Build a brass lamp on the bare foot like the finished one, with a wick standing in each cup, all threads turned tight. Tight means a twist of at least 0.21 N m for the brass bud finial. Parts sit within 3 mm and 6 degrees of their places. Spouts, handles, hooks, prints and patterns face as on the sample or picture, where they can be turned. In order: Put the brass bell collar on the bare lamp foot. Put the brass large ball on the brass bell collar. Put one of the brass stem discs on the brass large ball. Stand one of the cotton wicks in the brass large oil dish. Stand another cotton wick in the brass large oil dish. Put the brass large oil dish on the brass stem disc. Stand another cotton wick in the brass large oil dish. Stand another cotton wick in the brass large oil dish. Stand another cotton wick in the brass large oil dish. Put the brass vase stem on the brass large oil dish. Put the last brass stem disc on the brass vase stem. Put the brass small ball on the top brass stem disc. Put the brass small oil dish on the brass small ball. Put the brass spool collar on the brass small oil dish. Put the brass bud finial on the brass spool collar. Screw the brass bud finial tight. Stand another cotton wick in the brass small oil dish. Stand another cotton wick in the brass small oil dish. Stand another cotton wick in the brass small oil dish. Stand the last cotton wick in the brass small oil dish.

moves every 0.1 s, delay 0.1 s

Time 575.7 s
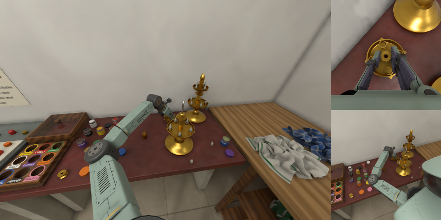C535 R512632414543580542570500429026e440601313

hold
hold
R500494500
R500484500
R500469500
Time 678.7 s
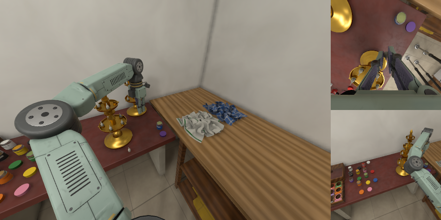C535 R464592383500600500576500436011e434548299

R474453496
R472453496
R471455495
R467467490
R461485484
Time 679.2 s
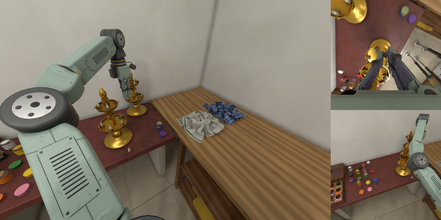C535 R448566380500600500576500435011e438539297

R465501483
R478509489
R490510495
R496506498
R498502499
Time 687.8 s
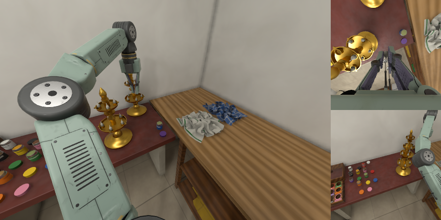C536 R462562383501600500600499509010e446534301

R479488504501482501500
R475492500500482500500
R470496497500482500500
R466499494500482500500
R463501491500482500500
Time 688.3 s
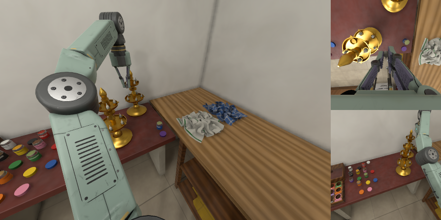C535 R449556385500600500591500542010e450533303

R462503489500482501500
R461505488500482501500
R463507489500484500500
R469515491500486500500
R479523494500490500500
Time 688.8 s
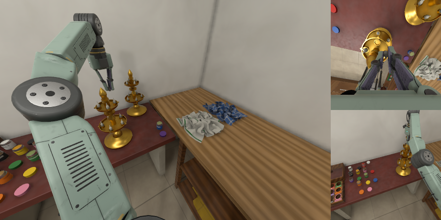C535 R428558379500600500571500570010e443534298

R490522496
R497517499500499500500
R500509500
R500504500
R500501500
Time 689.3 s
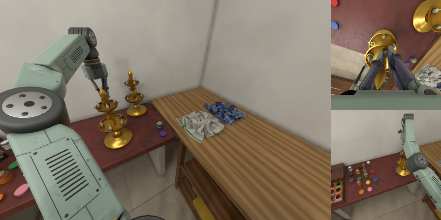C535 R423568377500600500564500577010e436537293

hold
hold
R500504500
R499507500
R499508500
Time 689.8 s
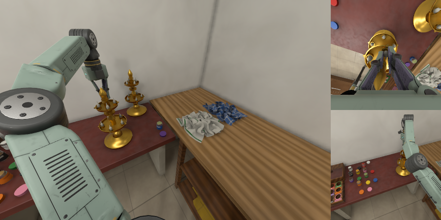C535 R423569377500600500564500576010e436537293

R500507500
R500506500
R500505500500500500510
R500503500
R500501500
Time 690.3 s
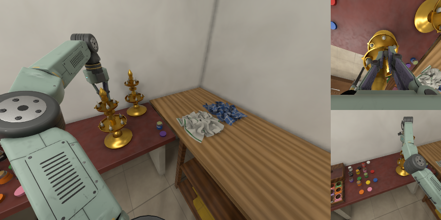C535 R422572377500600500564500576014e434538292

hold
hold
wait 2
R500489500
R500478500
R502470501
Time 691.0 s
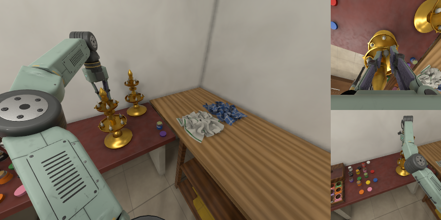C536 R422569377500600500564500577020e435538292

R505468504502500501500
R518478513507500502500
R530491522511499503500
R536499527513499504500e495498492
R539501529514499505500e492506497
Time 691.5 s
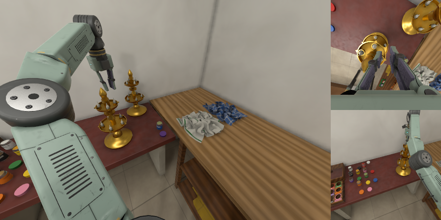C535 R432558384497599512564493577021e440533294

R539500529515499504500e491514503
R535499526514498503500e493518508
R525499519510498502500e496517509
R516500512506499502500e498513508
R508500506503500501500
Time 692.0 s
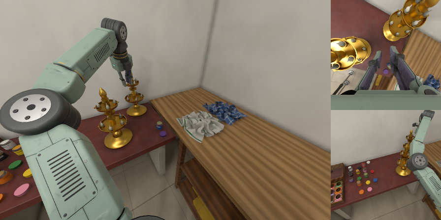C536 R449558397489594533563480575021e437539297

R503500502502500500500
R501500501
hold
hold
hold
hold
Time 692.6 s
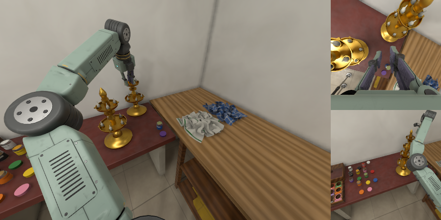C535 R451558398489593536563479575021e437541298

hold
R499500500
hold
hold
hold
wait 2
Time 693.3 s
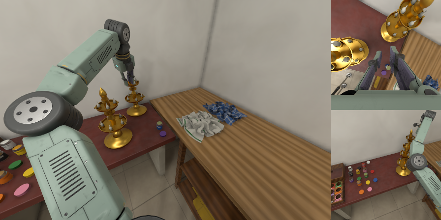C535 R451558398489593536563479575021e437541298

hold
hold
hold
hold
hold
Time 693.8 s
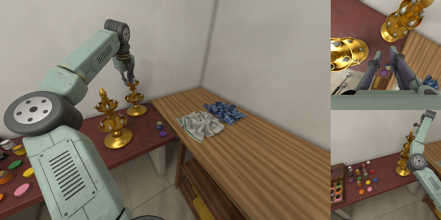C535 R451558398489593536563479575021e437541298

done
